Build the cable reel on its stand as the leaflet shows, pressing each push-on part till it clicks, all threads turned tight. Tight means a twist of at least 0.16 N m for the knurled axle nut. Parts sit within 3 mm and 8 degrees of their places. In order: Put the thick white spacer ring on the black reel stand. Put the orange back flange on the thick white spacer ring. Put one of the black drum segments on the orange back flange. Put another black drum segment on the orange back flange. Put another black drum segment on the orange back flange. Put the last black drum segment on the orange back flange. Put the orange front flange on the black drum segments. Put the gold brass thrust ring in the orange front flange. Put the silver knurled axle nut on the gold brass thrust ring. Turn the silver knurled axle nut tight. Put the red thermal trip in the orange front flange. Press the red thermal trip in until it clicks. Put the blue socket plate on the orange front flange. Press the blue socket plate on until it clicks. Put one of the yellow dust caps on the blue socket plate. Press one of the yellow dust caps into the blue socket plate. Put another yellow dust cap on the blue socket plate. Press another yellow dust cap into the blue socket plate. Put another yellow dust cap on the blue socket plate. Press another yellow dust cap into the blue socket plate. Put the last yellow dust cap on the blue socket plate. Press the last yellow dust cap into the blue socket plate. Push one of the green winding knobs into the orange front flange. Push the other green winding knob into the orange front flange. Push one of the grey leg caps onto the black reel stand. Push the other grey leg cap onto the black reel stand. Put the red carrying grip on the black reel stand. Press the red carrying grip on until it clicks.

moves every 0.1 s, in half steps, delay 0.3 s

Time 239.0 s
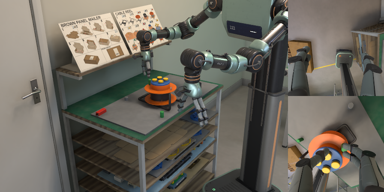C523 R500659714503600492473509596034t500474645i512525647m488525646e565603763 L542641535500600500448500585126t500575645i512426647m488426647e609597576

R529538402506442502500
R535552404512436494500
R541562409516434494500
R547566411518434496500
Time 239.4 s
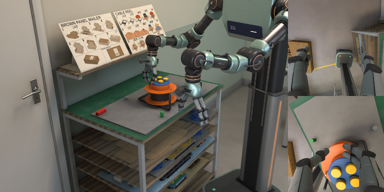C523 R503663690489598483443508581034t500474645i512525647m488525646e572617752 L543640535500600500447500585126t500575645i512426647m488426647e609597576

R551564413518434498500
R549562419516436500500
R541554431514446502500
R525534456508464504500
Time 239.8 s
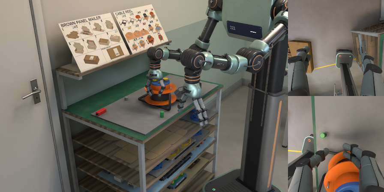C523 R512676671500600492411504546034t500474645i512525647m488525646e578630721 L542641535500600500447500585126t500575645i512426647m488426647e609597576

R510512484
hold
R500498504500500500500
hold
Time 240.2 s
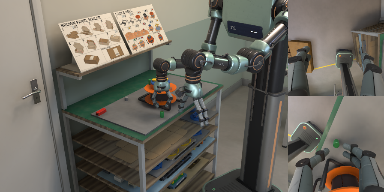C523 R519686658500600500401500515034t500474645i512525647m488525646e587632701 L543641535500600500448500585126t500575645i512426647m488426647e610598576

hold
hold
hold
hold
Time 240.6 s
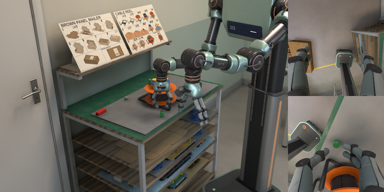C523 R519686659500600500401500515034t500474645i512525647m488525646e587632701 L543641535500600500448500585126t500575645i512426647m488426647e610598576

R500500504
hold
hold
hold
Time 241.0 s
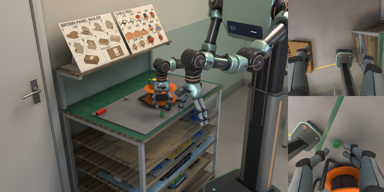C523 R519686659500600500401500515034t500474645i512525647m488525646e587632701 L543641535500600500447500585126t500575645i512426647m488426647e610598576

R502524502
R502548502
R504554502
R502540500
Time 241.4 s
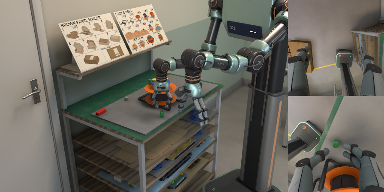C523 R518686659500600500401500515034t500474645i512525647m488525646e587632701 L543641535500600500447500585126t500575645i512426647m488426647e610598576

R502522500
hold
hold
Rt500504500i500496500m500497500
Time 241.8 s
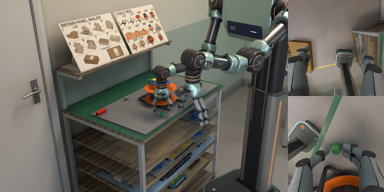C523 R519697659500600500401500515034t500474645i512525647m488525646e587632701 L543641535500600500447500585126t500575645i512426647m488426647e610598576

Rt500505500i500495500m500496500
Ri500495500
Rt500505500i500495500m500496500
Rt500505500i500495500m500496500
Ri500495500m500496500
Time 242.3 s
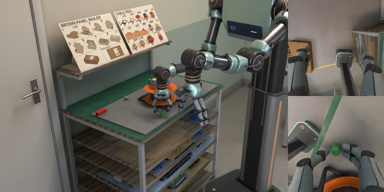C523 R519697659500600500401500515029t500477645i512522647m488523646e587632701 L543641535500600500447500585126t500575645i512426647m488426647e610598576

Rt500505500i500495500m500496500
Rt500505500i500495500m500496500
Rt500499500i500500499m500496501
Rm500496501
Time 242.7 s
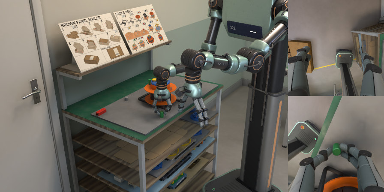C523 R519697659500600500401500515018t500482645i512517647m488519646e587632701 L543641535500600500448500585126t500575645i512426647m488426647e610598576

Rt500509497i500493498m500496499
Rt500523490i500483494m500488494
Rt500529485i500478491m500482491
Rt500526486
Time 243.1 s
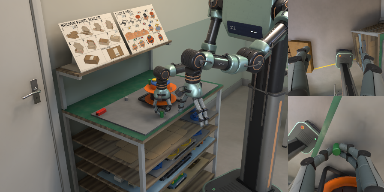C523 R519697659500600500401500515016t500482646i512516646m488515647e587632701 L543641535500600500448500585126t500575645i512426647m488426647e610598576

Ri500477490
Rt500524487
hold
R502492502
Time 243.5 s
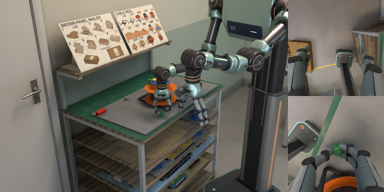C523 R519697659500600500401500515011t500487645i512515646m488514646e587632701 L543641535500600500448500585126t500575645i512426647m488426647e610598576

R504466508500492500500
R508436516500480502500
R514410528500464502500
R520398538500452502500t500526486i500476489m500480491
R523394548500444502500t500529483i500473487m500478489
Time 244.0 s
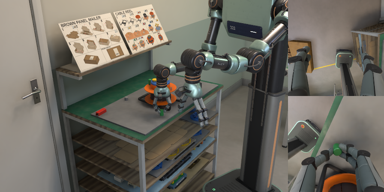C523 R519693660500600500401500511011t500487645i512515646m488514646e587632701 L543641535500600500448500585126t500575645i512426647m488426647e610598576

R527402560500440502500t500531481i500471485m500475487
R531424576500438502500t500533479i500470484m500474486
R537448590500438502500
R541472597500444502500
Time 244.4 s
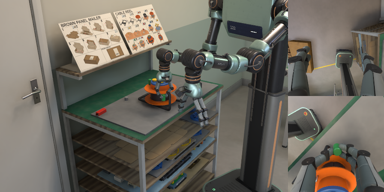C523 R523672668497600499403497475010t500487645i512515646m488514646e590634709 L543641535500600500448500585126t500575645i512426647m488426647e610598576

R541488595498450502500
R539500585498458502500
R531508566498468500500t500529483i500472486m500477489
R519508540500480498500t500528484i500473487m500478489
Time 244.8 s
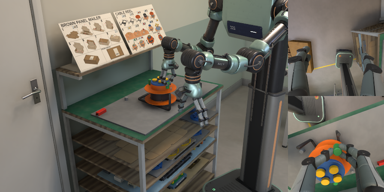C523 R530662687496600497422495437010t500487644i512515646m488514646e590631734 L543641535500600500448500585126t500575645i512426647m488426647e609597576

Rt500523488i500477490m500482492
R504500500500498500500
R502498498
Ri500477489
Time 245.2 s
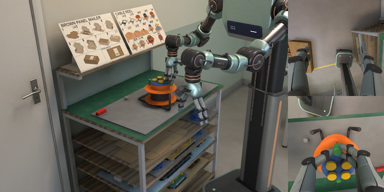C523 R536664699496600496437494423010t500487644i512515646m488514646e588616762 L543640535500600500447500585126t500575645i512426647m488426647e609597576

hold
hold
hold
hold
